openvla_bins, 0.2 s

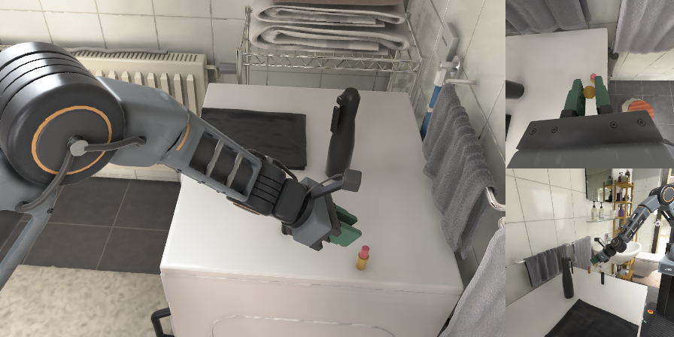R 154 101 765, 79 40 46, 8 69 -72, 19. Camera 1551, 0 -72 -69

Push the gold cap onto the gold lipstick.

139 131 126 128 131 132 0
